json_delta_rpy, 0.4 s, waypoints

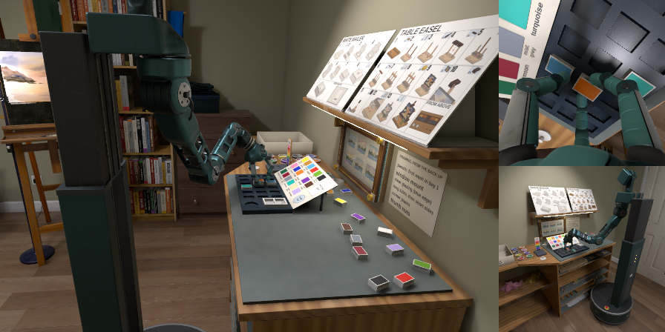R 409 396 869, 23 0 -97, -97 2 -23, 34, tips 0 -29 153, 19 11 153, -20 12 154. Base. Camera 186 -849 1361, 13 94 -32, 99 -13 3

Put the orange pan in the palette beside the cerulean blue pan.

{"arm": {"position": {"x": -0.3, "y": -0.5, "z": 0.1}, "rotation": {"roll": 0.0, "pitch": 0.0, "yaw": 0.1}, "grip": 0.29, "thumb": {"thumb_x": 0.0, "thumb_y": -0.2, "thumb_z": 0.0}, "index": {"index_x": 6.1, "index_y": 3.4, "index_z": -0.5}, "middle": {"middle_x": -4.7, "middle_y": 2.6, "middle_z": 0.0}}, "base": {"forward": -0.5, "left": 0.0, "turn_left": 0.0}}
